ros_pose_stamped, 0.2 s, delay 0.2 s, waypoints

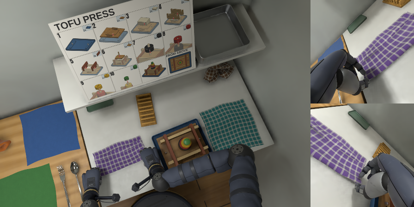R 448 -82 30, 11 0 -99, 99 4 11, 7, tips 15 31 124, 16 62 125, 6 44 74, -10 40 66, -21 39 59. L 453 146 32, 11 -2 -99, -98 19 -11, 2, tips 16 -34 123, 16 -58 124, 6 -43 73, -10 -40 65, -22 -39 59. Base. Camera 350 -80 1180, 27 -12 -96, -38 -92 1
right_pose: {position: {x: 0.4482, y: -0.0819, z: 0.0303}, orientation: {x: 0.693, y: 0.719, z: 0.041, w: 0.039}}
right_gripper: {position: 0.0072}
right_thumb: {thumb_x: 0.0150, thumb_y: 0.0306, thumb_z: 0.1240}
right_index: {index_x: 0.0155, index_y: 0.0621, index_z: 0.1249}
right_middle: {middle_x: 0.0060, middle_y: 0.0435, middle_z: 0.0739}
right_ring: {ring_x: -0.0097, ring_y: 0.0400, ring_z: 0.0658}
right_little: {little_x: -0.0213, little_y: 0.0389, little_z: 0.0594}
left_pose: {position: {x: 0.4535, y: 0.1460, z: 0.0316}, orientation: {x: -0.635, y: 0.770, z: -0.045, w: 0.035}}
left_gripper: {position: 0.0019}
left_thumb: {thumb_x: 0.0157, thumb_y: -0.0338, thumb_z: 0.1232}
left_index: {index_x: 0.0161, index_y: -0.0580, index_z: 0.1240}
left_middle: {middle_x: 0.0065, middle_y: -0.0433, middle_z: 0.0729}
left_ring: {ring_x: -0.0098, ring_y: -0.0400, ring_z: 0.0651}
left_little: {little_x: -0.0215, little_y: -0.0389, little_z: 0.0588}
base: {forward: 0.0000, left: 0.0000, turn_left: 0.000}

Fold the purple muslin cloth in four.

right_pose: {position: {x: 0.4476, y: -0.0814, z: 0.0208}, orientation: {x: 0.693, y: 0.719, z: 0.035, w: 0.035}}
right_gripper: {position: 0.0074}
right_thumb: {thumb_x: 0.0147, thumb_y: 0.0302, thumb_z: 0.1241}
right_index: {index_x: 0.0153, index_y: 0.0630, index_z: 0.1251}
right_middle: {middle_x: 0.0060, middle_y: 0.0435, middle_z: 0.0740}
right_ring: {ring_x: -0.0098, ring_y: 0.0402, ring_z: 0.0664}
right_little: {little_x: -0.0211, little_y: 0.0389, little_z: 0.0596}
left_pose: {position: {x: 0.4529, y: 0.1464, z: 0.0220}, orientation: {x: -0.636, y: 0.770, z: -0.040, w: 0.031}}
left_gripper: {position: 0.0076}
left_thumb: {thumb_x: 0.0153, thumb_y: -0.0306, thumb_z: 0.1240}
left_index: {index_x: 0.0156, index_y: -0.0632, index_z: 0.1250}
left_middle: {middle_x: 0.0066, middle_y: -0.0434, middle_z: 0.0747}
left_ring: {ring_x: -0.0098, ring_y: -0.0401, ring_z: 0.0662}
left_little: {little_x: -0.0212, little_y: -0.0389, little_z: 0.0602}
